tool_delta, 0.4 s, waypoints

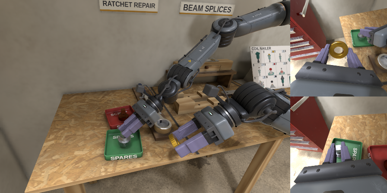R -58 364 408, -73 53 -43, -51 0 86, 19. L 98 296 292, -81 58 -14, 0 23 97, 56. Base. Camera 443, 2 48 88, 100 -4 0

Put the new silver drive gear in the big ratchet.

R511501436500500500481 L501500500500500500491 B500500500
